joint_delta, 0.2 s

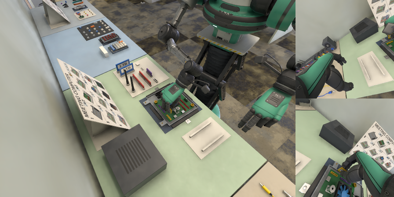R joints 43 6 -64 85 1 -87 72, 508 48 85, 8 -2 -100, 98 -19 8, 0, tips 15 39 124, 23 54 125, 6 52 125, -10 43 56, -22 41 51. L joints -6 57 12 129 49 -79 26, 413 329 212, 0 -1 -100, -100 1 0, 68, tips 15 -5 125, 23 -88 126, 6 -89 126, -10 -40 66, -21 -39 59. Torso joints 380. Base. Camera 846 295 703, -39 -47 -79, -72 69 -5

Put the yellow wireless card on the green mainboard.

R487490491460482540516500t506541475i496478489m498478486r500500500l501500500 L500500500500500500500499t500500500i500500500m500500500r500500500l500500499 B500500500
